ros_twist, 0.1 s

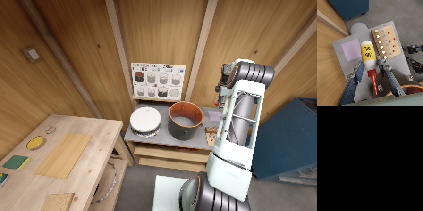R 610 -260 237, -10 -19 -98, -99 9 8, 42. Base. Camera 1 144 809, 70 7 -71, 11 -99 0

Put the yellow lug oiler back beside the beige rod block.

twist: {linear: {x: -0.010, y: -0.060, z: -0.028}, angular: {x: 1.52, y: -0.63, z: -1.25}}
gripper: {position: 0.038}
cmd_vel: {linear: {x: 0.000, y: 0.000}, angular: {z: 0.00}}
